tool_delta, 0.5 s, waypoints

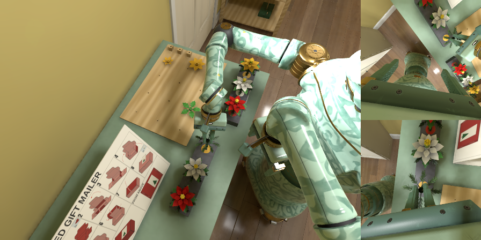R 74 814 326, -3 93 -37, -100 0 10, 14. L 203 624 210, 0 100 0, -24 0 97, 110. Base. Camera 1696, -3 89 45, 100 4 0

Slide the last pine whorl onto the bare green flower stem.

R486500533500500500496 L500500500 B500500500
